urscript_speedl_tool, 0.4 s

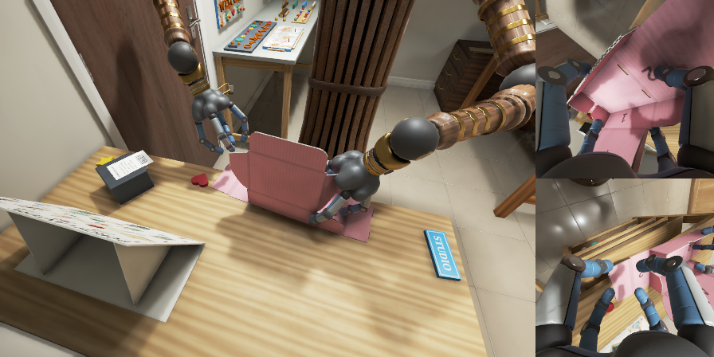R -120 516 647, 43 85 -30, 12 -38 -92, 63, tips 0 -42 179, 41 0 179, 0 41 179, -42 0 178. L 157 536 443, -44 87 22, 80 49 -33, 140, tips 0 79 179, 87 0 179, 0 -80 179, -82 0 179. Base. Camera 1396, 0 73 69, 100 0 0

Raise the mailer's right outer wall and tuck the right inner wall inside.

speedl(in_tool([0.012, -0.150, 0.074, -0.52, 0.17, 0.35]), a=5) # right
rq_move(172) # right
set_thumb([0.000, 0.000, 0.000]) # right
set_index([0.000, 0.000, 0.000]) # right
set_middle([0.000, 0.000, 0.000]) # right
set_ring([0.000, 0.000, 0.000]) # right
speedl(in_tool([-0.001, 0.001, 0.000, 0.00, 0.00, 0.00]), a=5) # left
rq_move(68) # left
set_thumb([0.000, 0.000, 0.000]) # left
set_index([0.000, 0.000, 0.000]) # left
set_middle([0.000, 0.000, 0.000]) # left
set_ring([0.000, 0.000, 0.000]) # left
set_base([0.000, 0.000, 0.002])
